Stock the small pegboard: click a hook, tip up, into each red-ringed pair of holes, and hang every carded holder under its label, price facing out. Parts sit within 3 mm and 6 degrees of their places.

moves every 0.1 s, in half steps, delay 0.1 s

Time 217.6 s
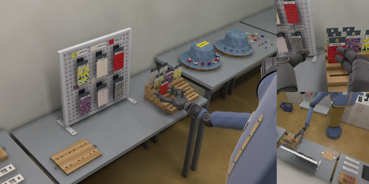C534 R557792695432500574573512567085t500445677i515553678m485553678e686743562

R544510538e496490518
R531504525e493492515
R517500514e493498509
R508500503e492502504
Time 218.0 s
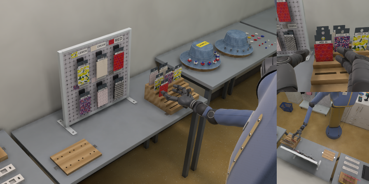C534 R564794702432500573573512567085t500445677i515553678m485553678e687741564

hold
hold
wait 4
R500494497
hold
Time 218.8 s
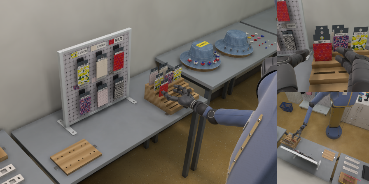C534 R564795702432500574573512567085t500445677i515553678m485553678e687741564

R500496497
hold
hold
R496496505
R490496513
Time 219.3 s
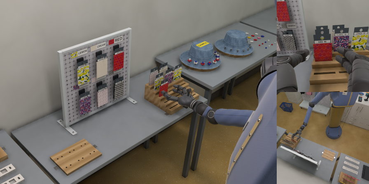C534 R563795702432500574573512567085t500445677i515553678m485553678e686741564

R484498518
R479498519
R478496521
R481494521
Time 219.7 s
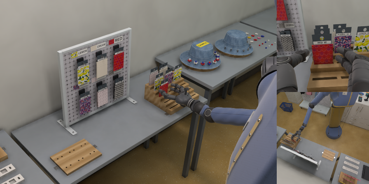C534 R559795707432500574573512567085t500445677i515553678m485553678e680743567

R487494513
R494494508
R498496503
hold
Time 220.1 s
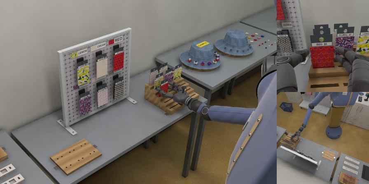C534 R557795710432500574573512567085t500445677i515553678m485553678e677743569

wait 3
Rt500505500i500495500m500495500
hold
Rt500505500i500495500m500495500
Rt500505500i500495500m500495500
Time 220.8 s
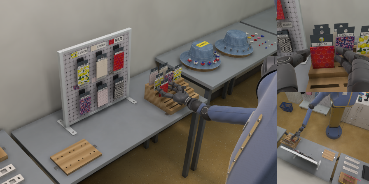C534 R557795710432500574573512567077t500449677i515549678m485549678e677743569

Rt500500499i500495500m500499500
Rt500499500i500495500
Rt500499500i500495500
Ri500495500
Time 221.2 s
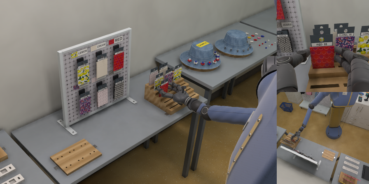C534 R557795710432500574573512567075t500449677i515544678m485549678e677743569

Rt500504500i500499500m500498500
Rt500506500i500499500m500497500
hold
Ri500497500m500496500
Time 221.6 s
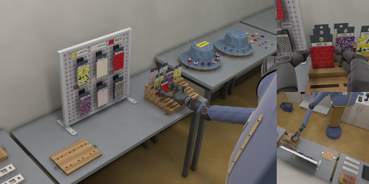C534 R557795710432500574573512567074t500450677i515545678m485548678e677743569

Ri500496499
hold
hold
R501482496
R501468496e510488510
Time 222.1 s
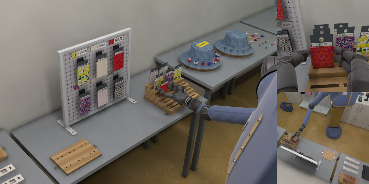C534 R557794710432500574573512567073t500450677i515544678m485548678e678743569

R501446498e519478515
R500432497e524476514
R493426489e525478510
R483428479e522482507
